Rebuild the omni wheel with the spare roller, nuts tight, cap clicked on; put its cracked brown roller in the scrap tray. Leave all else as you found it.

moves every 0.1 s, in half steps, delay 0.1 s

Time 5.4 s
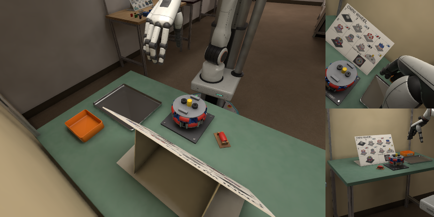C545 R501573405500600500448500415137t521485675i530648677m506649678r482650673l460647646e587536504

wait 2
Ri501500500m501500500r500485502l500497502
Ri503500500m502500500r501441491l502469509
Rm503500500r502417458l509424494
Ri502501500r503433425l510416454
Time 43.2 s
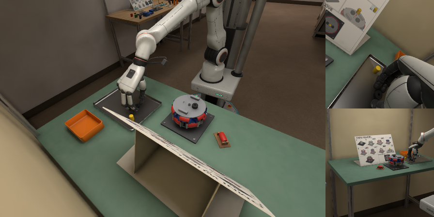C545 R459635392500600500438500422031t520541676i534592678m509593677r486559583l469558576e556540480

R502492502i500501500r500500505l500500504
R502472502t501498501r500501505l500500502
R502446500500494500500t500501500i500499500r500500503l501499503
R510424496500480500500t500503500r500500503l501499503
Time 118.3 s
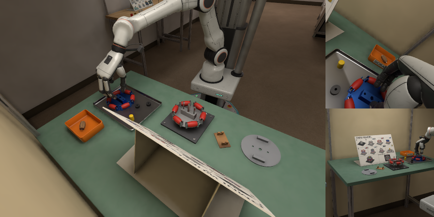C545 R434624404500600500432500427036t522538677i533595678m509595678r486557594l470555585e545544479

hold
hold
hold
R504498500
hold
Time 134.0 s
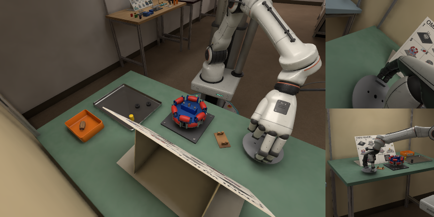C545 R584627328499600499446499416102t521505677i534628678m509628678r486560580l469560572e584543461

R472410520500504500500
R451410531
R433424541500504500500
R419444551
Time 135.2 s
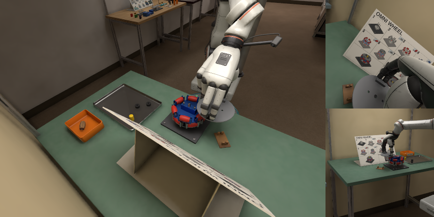C545 R537602356500600499440499420102t521505677i534628678m509628678r486561579l469560572e577536489

R415498555500504502500
R435508541
R464518525
R484514512502502502500
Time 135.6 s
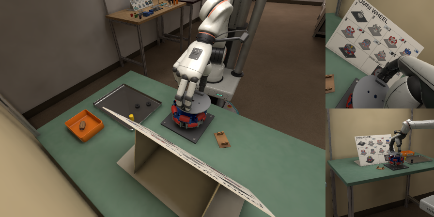C545 R520604366500600498438499422102t521505677i533628678m509628678r486561579l469560572e577536492

hold
hold
hold
hold
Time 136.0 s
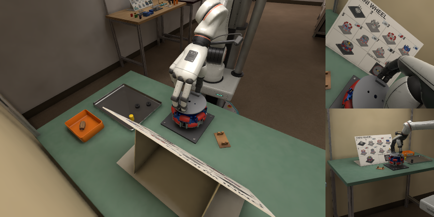C545 R519605367499600499437499422102t521505677i533628678m509628678r486561579l469560572e577536492

R504506502500500502500
R506512502502500504500
R502512502
R498508500
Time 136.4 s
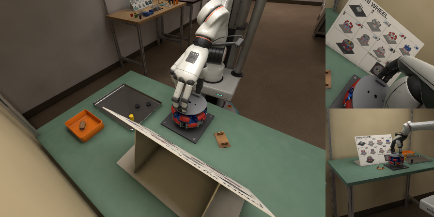C545 R520607367498600500437498422102t521505677i533628678m509628678r486561579l469560572e577536492

R496504500500498500500
R498502502498496500500
R500502502498502500500
R500502502500510500500
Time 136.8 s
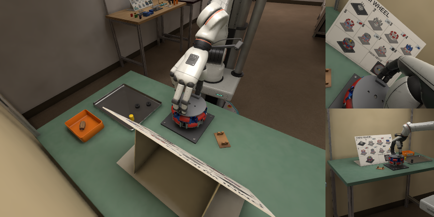C545 R519609367498600499438498421102t521504677i533627678m509628678r486561579l469560572e577536492

R500502502500506500500
R500502500500498500500
R498502502500496500500
hold
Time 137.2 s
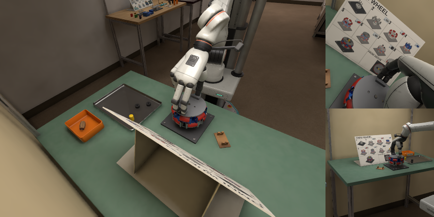C545 R519610367498600500437498423102t520504677i534627678m509628678r486561579l469560572e577536492

R500496502
hold
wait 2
R500504502
R500510500
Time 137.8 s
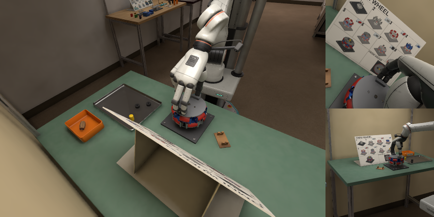C545 R519610367498600500437498422102t521504677i534627678m509628678r486561579l469560572e577536492

R500508500
hold
hold
R500506502t501517500i500492500m500492499
Rt501500500i500499500m500499500
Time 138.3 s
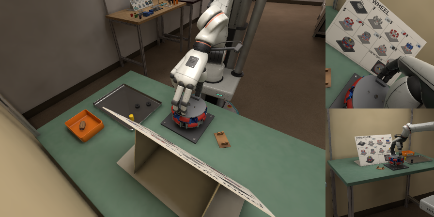C545 R519610367498600499437498422103t520504677i533627678m509628678r486561579l469560572e577536492

Rt500499500i500501500m500501500
Rt500499500i500502500m500502500
Rt500499500i500502500m500503500
Ri500502500
hold
Rm500502501
R500490502
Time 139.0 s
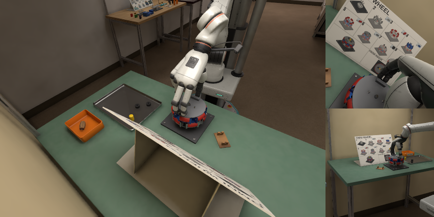C545 R519611367497600499437498422109t520501676i534630678m509630677r486561579l469560572e577536492

R500472502m500502501
R484458512500498500500t501506500i500495500m500496500r500496515l501496513
R456460527500492498500
R431472543500490498500t501511500i500491500m500491499
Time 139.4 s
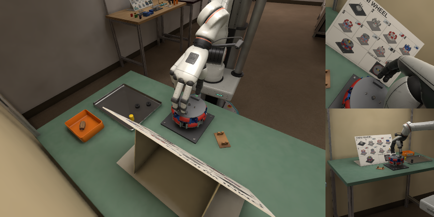C545 R517605368497600500438498422104t521504676i534628678m509630678r486558588l469556580e577536493

R417486551500490498500t500513500i500488500m500488500
R415496555500490498500t500512500i500487500m500488500
R415502553500490500500t500511500i500488500m500488500
R413504553500488500500t500510500i500488500m500488500
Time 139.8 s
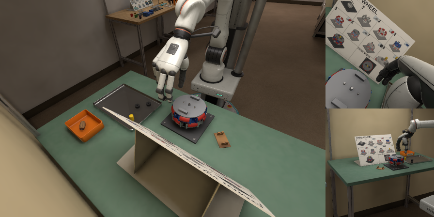C545 R500603379499600499445499417075t521518676i534613678m509616678r486557594l470556585e576536493

R415510553500488500500t500509500i500488500m500488500
R419524551502490500500t500509500i500488500m500488500
R429542547502490500500t500509500i500495500m500489500
R441562537500490500500t500509500i500495500m500495500
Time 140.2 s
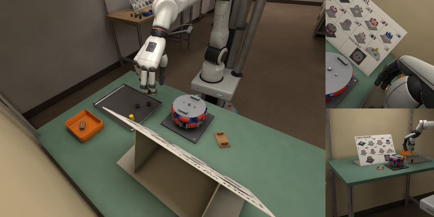C545 R481606390500600500452500412048t521530676i534598678m509600678r486557594l470556585e570536489

R460576525500490500500t500500499i500498500r500500499
R478574516500492502500t501509498i499492499m500494498r500500497l501500498
R490560508500494502500t500503500i500499500m500498500r500499500l501500500
R498536504t500501501r500500501
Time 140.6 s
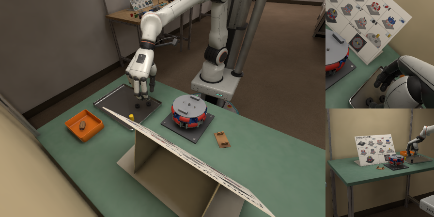C545 R473622395500600500459500409033t522538675i533592678m509593677r486557592l470556584e564537486

R502516502t500499500i500501500m500500501r500500501
Rt501511498i499494499m500494498r500501497l500500497
Rt500501500i500499500m500499500r499500500l500500499
Rt499498501i501503500m500503500r500500501l500500501
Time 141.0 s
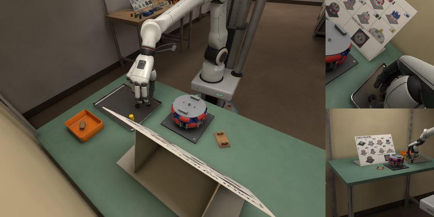C545 R473626395500600500460500409025t522544675i533590677m509590677r486557592l470556583e564537486

Ri501505501
hold
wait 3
R502498500
hold
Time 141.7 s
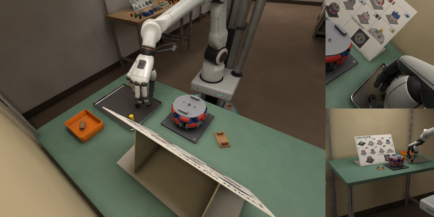C545 R473626395500600500459500409035t521539676i534595678m509594677r486557594l470556585e564537486

hold
hold
R498512502t500501500i500498500
R496524504t500506499i499496499m500498500r500500498l500500498
R498530504t500502500i500498500m500500501r499500500l501500500
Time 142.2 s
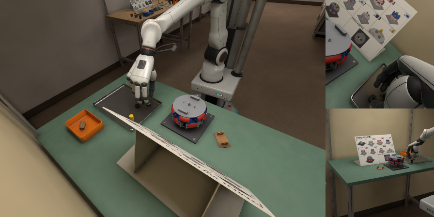C545 R473627395500600500460500409033t521540676i534594678m509594677r486557594l470556585e563538485

R500526504t500505499i500497499m500498499r500500498l500500498
R500526502t500497501i500501500m500499500r500500501l500500501
R500522502
Rm500501501
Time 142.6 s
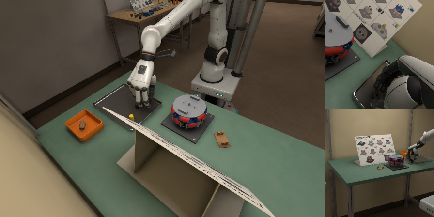C545 R473633395500600500460500409028t522543676i534591677m509593677r486557592l470556583e562538485

R502502502
hold
Rt500506500i500496500m500494500
Rt500511500i500490500m500489500
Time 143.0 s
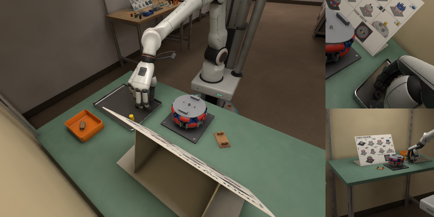C545 R473634395500600500459500409030t521541677i533592678m509592678r486557594l469556585e562538485

Rt500504500i500496501m500497500
Rt500506499i500498500m500498499r500500499l501500499
Rt501512496i499497498m500495497r500500496l501500496
Rt502520494i499491497m500490496
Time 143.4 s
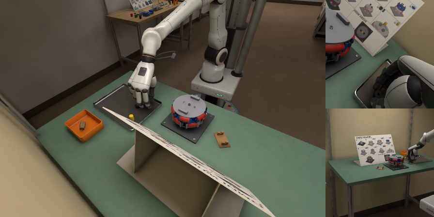C545 R473634395500600500459500409016t522549676i533586678m509587678r486557592l470556583e562538485

R500496500r500500496l501501496
R500490500t500515495m499490496r500500496l501501496
R500480502r500500496
R500472502r500501496l500501497
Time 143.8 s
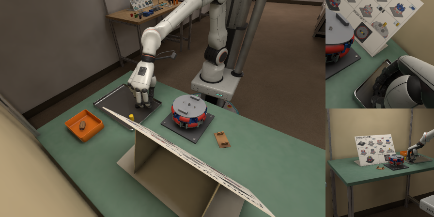C545 R473633395500600500459500409012t523552676i534584677m508586677r486557587l470557578e563538485

R502474502r500501496l500501497
hold
Rr499501496l500501497
R500500500
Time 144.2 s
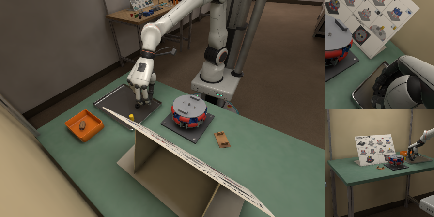C545 R473629395500600500459500409012t523552675i534584677m508586677r486558582l470558574e563538485

hold
R502486500500496500500t498514495r500502499l500501499
R504464500500488500500
R510440496500480500500
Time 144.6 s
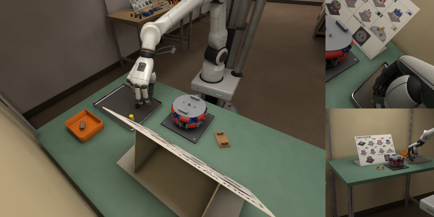C545 R473626395500600500463500407012t523552675i534583677m508586677r486560580l469559573e563538485

R520420488500474500500i499495498r499502499
R536412479500468498500
R553418469500466498500
R569438461500466498500
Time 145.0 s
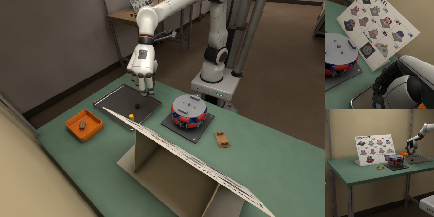C545 R480609390499600500485500401012t522552675i533583677m508586677r485561579l469560572e564537485

R579456453500466498500
R587470447500466498500
R589484447500466498500
R591492447500466498500
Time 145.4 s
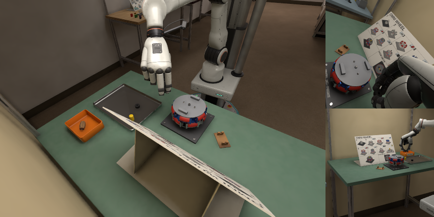C545 R498602380499600500511500401011t523552675i533582677m508586677r485561579l469560572e565538483

R591496445500466498500
R591498445498466498500t497513496m500489496
R589500447498468496500
R573506457498472496500
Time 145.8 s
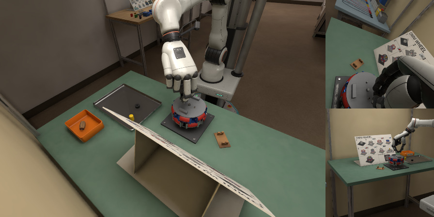C545 R515602369499600500532501405011t522552675i533582676m508586678r485561579l469560572e565538480

R548514473500478498500
R528516486500486498500
R510508496
hold
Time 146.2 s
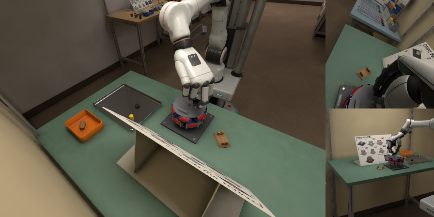C545 R525605364499600501545501411012t521551676i533582677m508586678r485561579l469560572e565539476

R500498502498500498500
hold
hold
R500510506
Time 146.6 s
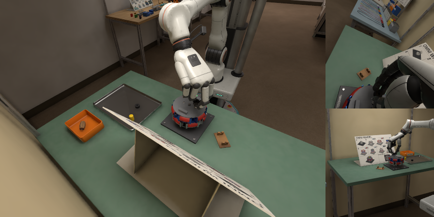C545 R525605363500600500545500411012t521551676i534583677m508586678r485561579l469560572e564539476

R500520508
R500518508
R500510504
R500506500
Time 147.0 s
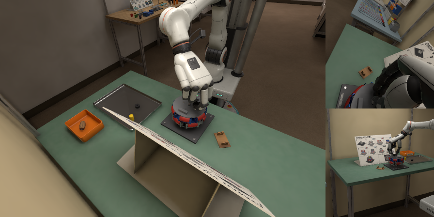C545 R525608364500600500545500411012t521551676i534583677m508586678r485561579l469560572e565539476

R500506498
R500504498
R500506498
R500508500
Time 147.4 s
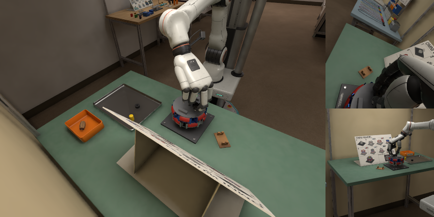C545 R525609364500600500545500411012t521551676i534583677m508585678r485561579l469560572e564539476

R500508502500504500500
R500508502500526500500
R500508502500552500500
R500508502500564502500
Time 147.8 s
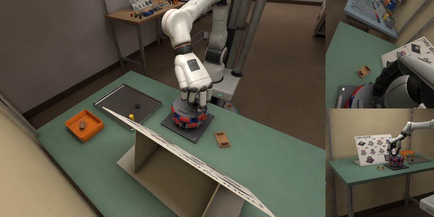C545 R525609364501600500527500404012t520551676i534582677m508586678r485561579l469560572e568538480

R500508502500562502500t500515495i499497499m500489495
R500510504500556502500
R500510504500554502500
R500508502500554502500
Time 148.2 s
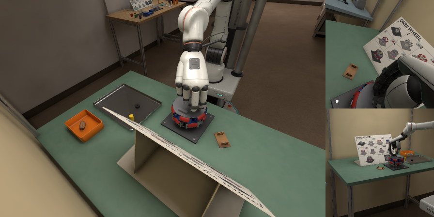C545 R525609364501600500483500401012t520552675i534583677m508586677r485561579l469560572e574536488

R500508502500552502500t501513496i499496499
R500510502502552502500
R500508500502550502500
R500508500502552502500
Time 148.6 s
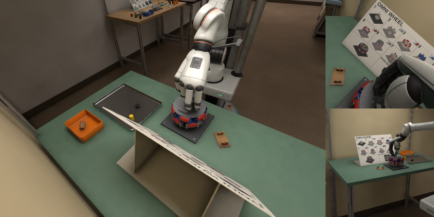C545 R525609363501600500451500413012t521552675i534583677m508586677r485561579l469560572e576536490

R500510500502556502500
R500508500502562502500
R500508500502568502500
R500508500502558502500
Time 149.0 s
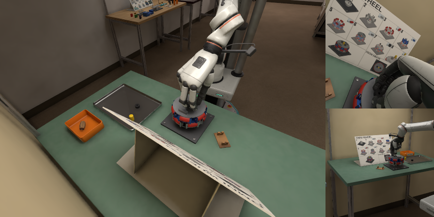C545 R525609363501600499418500442012t521552675i534583677m508586677r485561579l469560572e576536488

R500506500502530502500
R498506500502510500500
hold
hold
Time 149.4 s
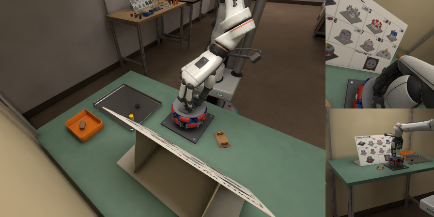C545 R525609363500600499408500460012t521551675i534583677m508586677r485561579l469560572e576537482

R500498502
R500492502
R498492502
R498494502
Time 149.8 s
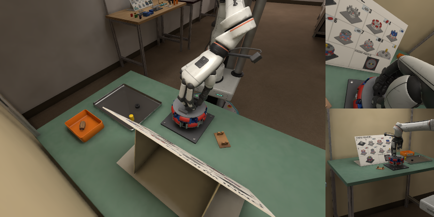C545 R525609363500600500408500460012t522551676i534583677m508586677r485561579l469560572e576537482

hold
hold
R500498502
hold
hold
R498498504
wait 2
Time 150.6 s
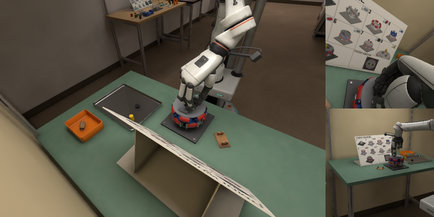C545 R525608363500600500408500460012t522551676i534583677m508586677r485561579l469560572e576537483

hold
R500488502
R500478502500498500500
R500482502500486500500
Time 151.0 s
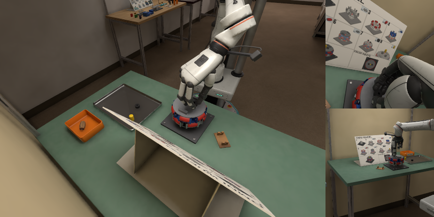C545 R525606363500600500409500459012t522551676i534583677m508586677r485561579l469560572e576537483

R500492502500472500500
R500498502500466500500
R500496502498464500500
R500498504498464500500
